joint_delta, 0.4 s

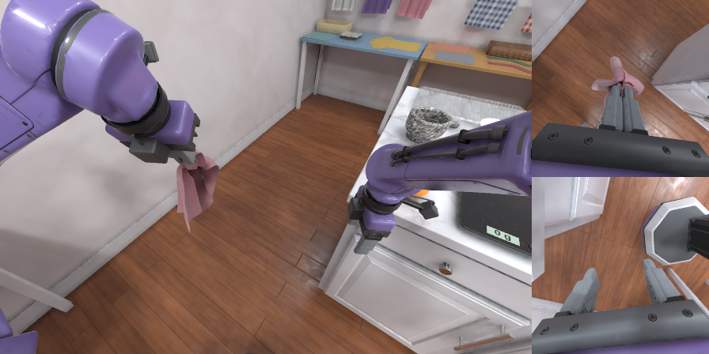R joints 167 -9 6 122 25 -51 -76, 419 -187 927, 0 1 -100, -100 1 0, 66. L joints 112 52 115 122 43 140 16, 414 171 1149, 47 0 -88, 0 -100 0, 5. Torso joints 671. Base. Head 5 45. Camera 132 7 1389, 70 6 -71, 9 -100 0

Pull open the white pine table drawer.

R503500501503500501500500 L502501501501501502499502 B575508630 E500500
